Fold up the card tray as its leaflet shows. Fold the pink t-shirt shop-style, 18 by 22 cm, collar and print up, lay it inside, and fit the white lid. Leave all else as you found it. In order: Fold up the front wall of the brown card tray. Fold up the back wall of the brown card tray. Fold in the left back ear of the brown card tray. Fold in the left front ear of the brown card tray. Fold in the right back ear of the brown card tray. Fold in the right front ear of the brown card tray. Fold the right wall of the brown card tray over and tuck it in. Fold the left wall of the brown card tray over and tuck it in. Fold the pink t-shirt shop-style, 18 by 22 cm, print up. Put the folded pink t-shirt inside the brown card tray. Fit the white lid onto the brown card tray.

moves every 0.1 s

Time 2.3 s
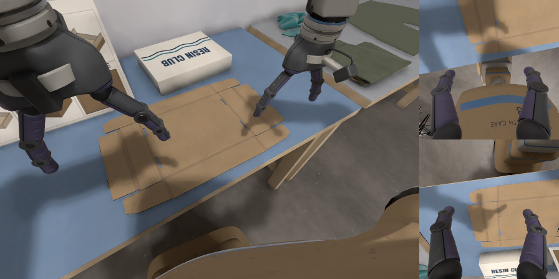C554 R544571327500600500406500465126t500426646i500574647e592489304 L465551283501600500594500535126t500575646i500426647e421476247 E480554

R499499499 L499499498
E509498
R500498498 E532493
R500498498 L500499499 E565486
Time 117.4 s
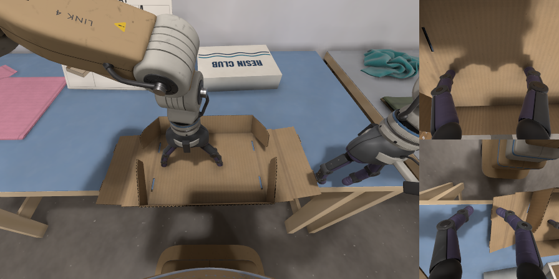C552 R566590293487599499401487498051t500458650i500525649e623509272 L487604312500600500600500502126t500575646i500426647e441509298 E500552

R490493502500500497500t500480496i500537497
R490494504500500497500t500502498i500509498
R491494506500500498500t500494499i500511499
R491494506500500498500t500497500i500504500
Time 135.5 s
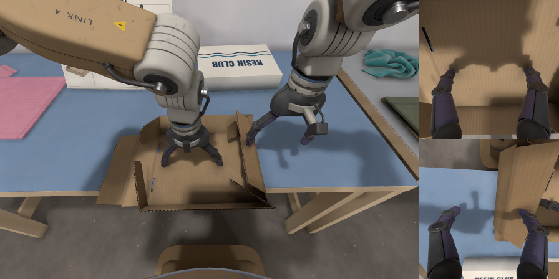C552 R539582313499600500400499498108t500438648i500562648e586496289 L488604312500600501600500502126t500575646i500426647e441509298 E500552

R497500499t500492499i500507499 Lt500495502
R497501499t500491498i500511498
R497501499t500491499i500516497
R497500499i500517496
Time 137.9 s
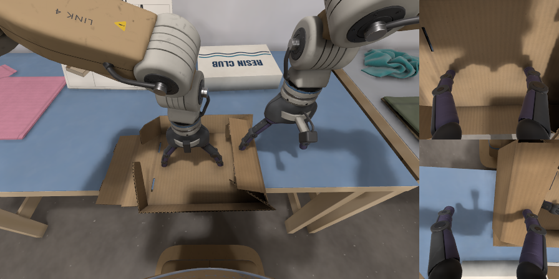C552 R538587313499600500400499498126t500425646i500572648e585499291 L488604312500600500600500502126t500575646i500426647e441509297 E500552

R508489498500500498500i500493502 Li500512504
R511490499 L499507499
R513491499i500499500
R515494499i500501500e508494494 Li500512503
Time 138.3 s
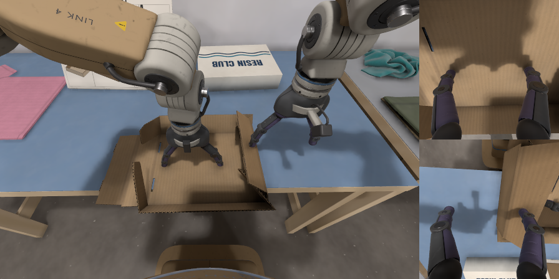C552 R542583313500600500400500498124t500425646i500566649e588497289 L488604312500600500600500502126t500575646i500426647e441509298 E500552

R516496499i500504499
R516498500i500505499
R516500500i500506498
R516500500i500506498
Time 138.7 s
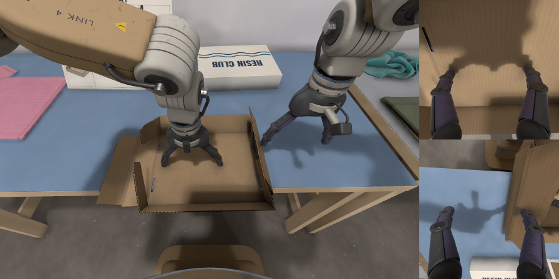C552 R549582314501600500400501498126t500425646i500570648e593496286 L488604312500600500600500502126t500575646i500426647e441509298 E500552

R516500499i500505498 Li500512504
R516501499i500504498
R516502500i500503498
R516502500
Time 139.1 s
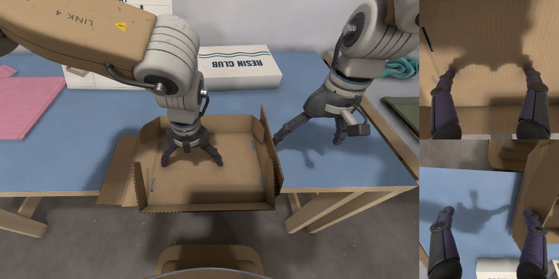C552 R557583314501600500400501498126t500425646i500574646e599497284 L488604312500600500600500502126t500575646i500426646e441509298 E500552

R515502500
R516503499i500500501
R515503499i500499501 Li500511504
R515503500
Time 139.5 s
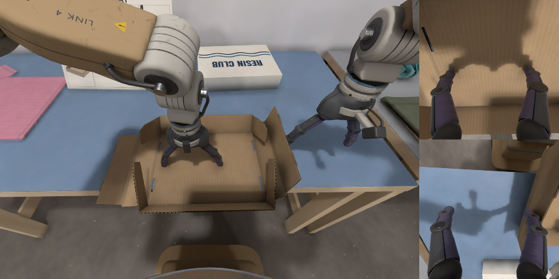C552 R564585314501600500400501498126t500425646i500575646e604499282 L488604312500600500600500502126t500575646i500426647e441509298 E500552

R515503500
R514502499
R511501499
R506500499
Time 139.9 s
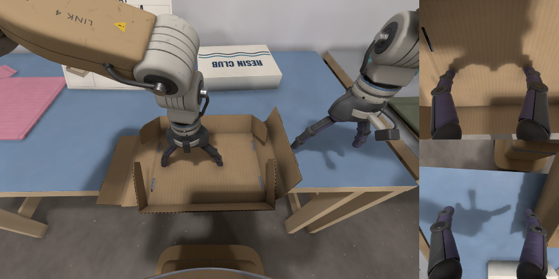C552 R570587314501600500400501498126t500425646i500574647e608501280 L488604312500600500600500502126t500575646i500426647e441509298 E500552

Lt500496501
hold
hold
Rt500503501i500496502 L499500499
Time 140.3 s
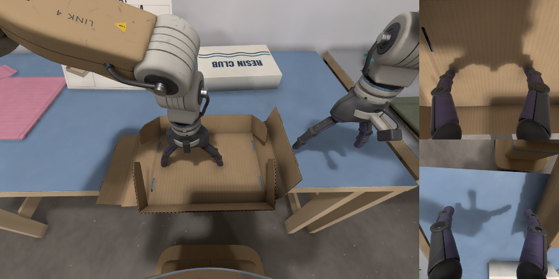C552 R571587314501600500400501498126t500425646i500574647e609501280 L488604312500600500600500502126t500575645i500426647e441509298 E500552

R498499500500500501500t500508503i500488504 L498492499t500495502
R497499499500500502500t500503501i500495502 L498480499
R497499498500500503500t500510503i500483504 L498470499t500500501i500502500
R497499498500500503500t500500498i500502497e502500498 L497467498500495500500t500503499i500493497
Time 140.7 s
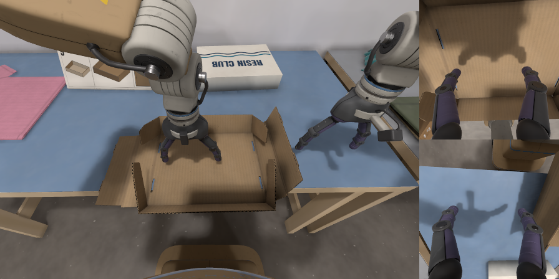C552 R570587313498600500400498498110t500434649i500561651e610501279 L487595311500600500600500503119t500572647i500436650e439504295 E500552

R496499498500500503500t500499498 L496467496500489500500i500490497
R496499499500500503500t500498497i500506496 L496469495500487500500t500502499
R496499499500500503500t500503499i500500498 L496471494499486500500
R497500499500500503500t500505499i500497499 L496476494499485500500
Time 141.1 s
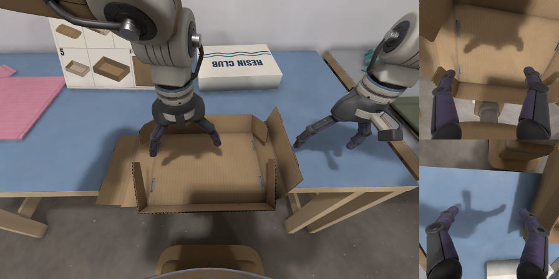C552 R568587313493600500400493498114t500434646i500565647e611501278 L486582310500600500597500523126t500574646i500426647e436497292 E500552

R497499499500500503500t500508501i500491502 L495482493500486500500
R497499499500500503500t500519502i500473503 L495489492500486500500e497492495
R497499499500500503500t500502500i500496500 L495493491500485500500e497491494
R497500498500500503500t500497499i500503498 L495496491500486500500e497495497
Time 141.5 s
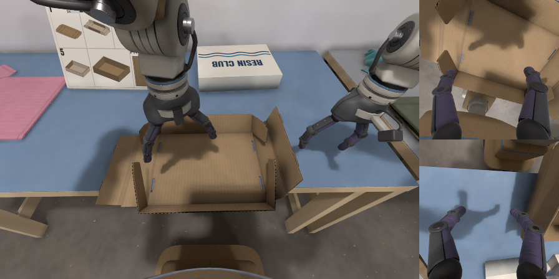C552 R567587314489599499401489498090t500445647i500551649e613503277 L484578307500600501590500544126t500574646i500426647e434493289 E500552

R497499499500500503500t500495498i500507497 L495498491499486500500e496499500
R496499499500500503500t500501499i500502499 L495498491499486500500e496501501
R496499499500500503500t500509500i500488500 L495498491500486500500
R497499498500500503500t500518500i500474499 L496498491500486500500
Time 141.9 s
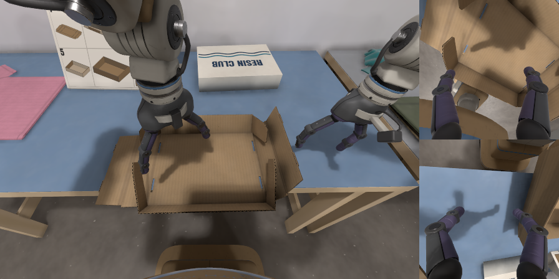C552 R566587313484599499401484498085t500448646i500549647e615504277 L482577303500600500579500562126t500574646i500426647e431493289 E500552

R497499499500500503500t500504500i500496500 L496498490500486500500
R497499499500500503500t500510499i500488499 L495498490500486500500e496497498
R497499499500500503500t500497500i500509500 L495497491500485500500e496494495
R496499498500500503500 L495497491500486500500e496496497
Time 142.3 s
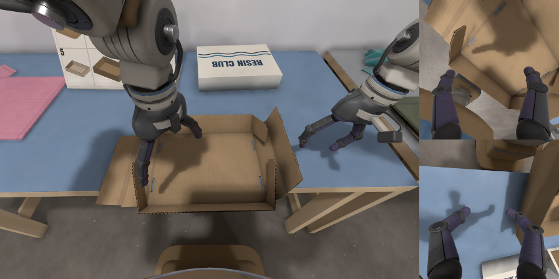C552 R565587313479598499402479498070t500455646i500542647e617505276 L481577300500600500563500578126t500574646i500426647e429491288 E500552

R496499499500500503500t500498500i500506500 L495498491500486500500e496499499
R497499499500500503500 L496499492499486500500
R497500499500500503500t500503500i500497500 L496499492498486500500
R497499499500500503500t500506500i500491500 L497500492496487501500
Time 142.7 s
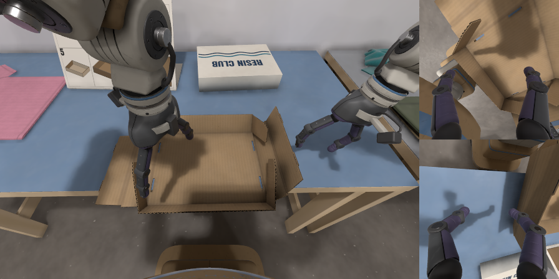C552 R564588313475597499403475498072t500455646i500545647e618507275 L479576296500600498546501589126t500574646i500426647e427491288 E500552

R497499499500500503500t500504500i500496500 L497502493495487501500
R497499499500500503500t500507499i500491499 L497503494494487501500
R496499499500501503500t500514498i500481497 L497503494494487501500
R496499499500501504500t500503500i500495500 L497503493494487502500
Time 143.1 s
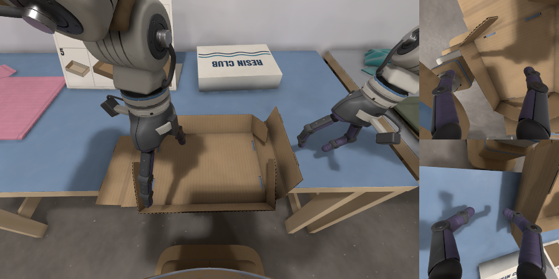C552 R563587313470595499405470499046t500467645i500530645e620508274 L478578294499599489527510596126t500574646i500426647e427494290 E500552

R497499498500500503500t500500501 L497503493494487502500
R497499498500500503500i500507501 L497503493494488501500
R496499499501500503500t500501500i500501500 L497503494495488501500
R497499499501500503500t500502500 L497506495495487501500
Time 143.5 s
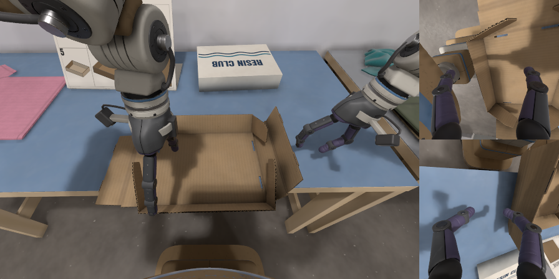C552 R561588313466594500406466498052t500465646i500534646e622510273 L478580291499598481508519598126t500574646i500426647e426497292 E500552

R497499499500500503500t500504500i500497500 L497510495495487501500
R497499499499500503500t500506499i500491499 L498516496496492501500
R497499499500500503500t500504500i500496500 L498522497
R497500499500500503500t500506499i500491499 L499526498
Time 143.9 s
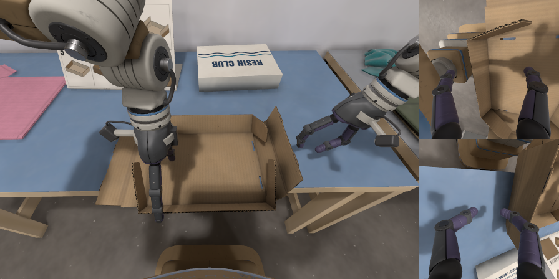C552 R560588313462592499408462499040t500471646i500528646e623512272 L477588290500597476498524597126t500574646i500426647e425503295 E500552

R496499498500500503500t500513497i500483495 L499528498
R497499499500500503500t500502500i500497500 L499524499
R498499499t500497502i500505502 L499516499
Rt500494502i500509503 L499508499
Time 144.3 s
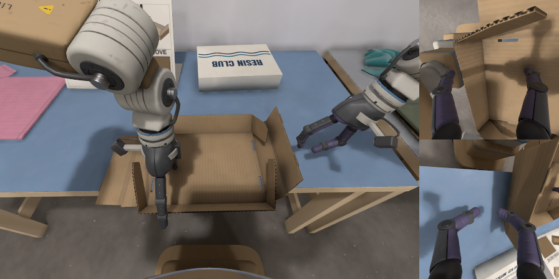C552 R560588313459591499409459499033t500474646i500524646e624513272 L477598290500597476499524597126t500574646i500426647e426510299 E500552

L499502499
hold
hold
L499499498
L499502498
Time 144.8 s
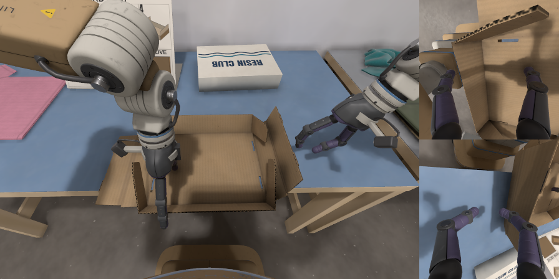C552 R560588313459591499409459499037t500472646i500526647e624513272 L477598290500597477499523597126t500574646i500426647e426511299 E500552

L499504498
L499505497
L499506497
L499507497
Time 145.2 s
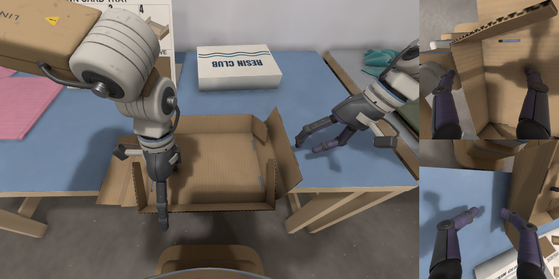C552 R560588313459591499409459499037t500472646i500526647e624513272 L477600290500598478498522598126t500576646i500426647e426512300 E500552

L499506498
hold
Lt500498501
L499505499
hold
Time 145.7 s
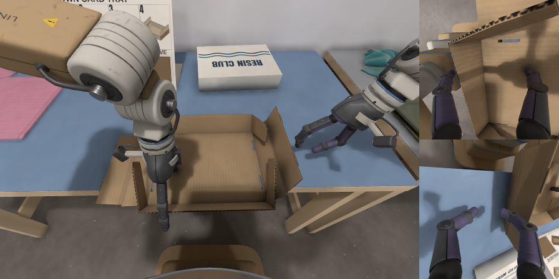C552 R560588314459591499409459499037t500472646i500526647e624513273 L477600290500598480498520598126t500575646i500426647e426512300 E500552

L499506498
hold
Lt500498501
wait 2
L500505498495499500500
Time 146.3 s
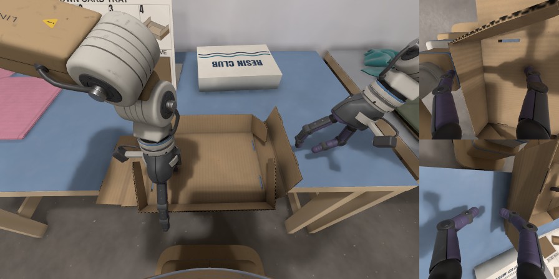C552 R560588314459591499409459499037t500472646i500526647e624513273 L477600290500598481498519598126t500575646i500426647e426512300 E500552

L501505499495497500500
L502505499494495499500
L503505499494493499500t500498500
L504505499495492500500
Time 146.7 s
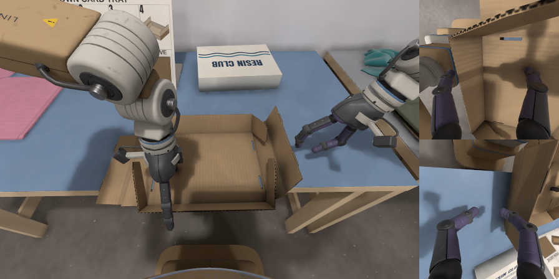C552 R560588314459591499409459499037t500472646i500526647e624513273 L479600290503598480491520598126t500575646i500426647e426513300 E500552

L504505498495492500500
R499498499 L504505498495492499500
L503504499495492499500
L503504500495491499500t500497502
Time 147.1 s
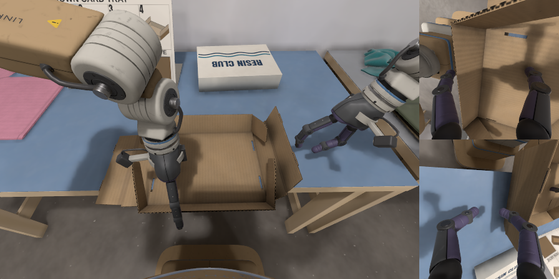C552 R559588314459591499409459499037t500472646i500526647e624513273 L481600290505598480479520596126t500575645i500426647e426514300 E500552

L503504500495491499500
L503505499495491499500
L503505499495492499500t500497502
L503505500495491498500t500496502
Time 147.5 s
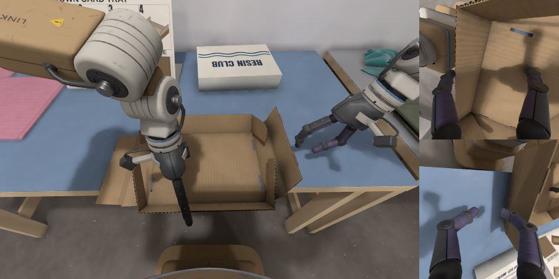C552 R559588314459591499409459499037t500472646i500526647e624513273 L483600291508598480467521592126t500576646i500426647e426515301 E500552

L502505500495491498500
L502505500495491498500
L502505500495491499500t500495502
L502505500495491498500
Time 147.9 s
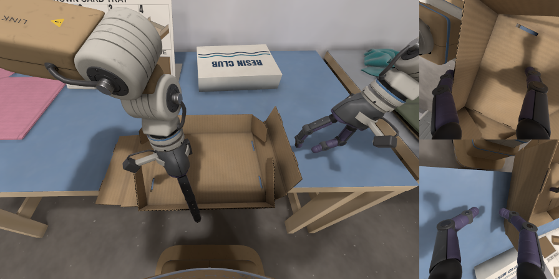C552 R559588314459591499409459499037t500472646i500526647e624513273 L485600292511598481456522587126t500576646i500426647e426516301 E500552

L502505500495491498500
L502505501495491498500t500494502i500501500
L502505501495490498500
L502505500495490498500t500494502i500501500
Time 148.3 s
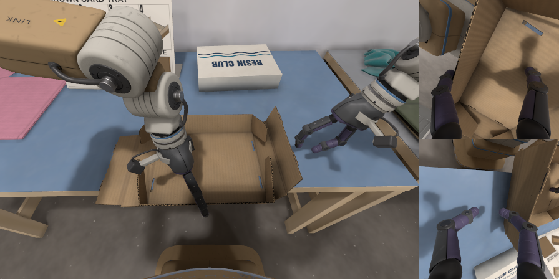C552 R559588314459591499409459499037t500472646i500526647e624513272 L487600293514597482446523581126t500576646i500425646e425517301 E500552

L501505500495490498500t500493502i500501500
L500505500495492497500
L500505499495494497500
L499505498496496498500t500492503
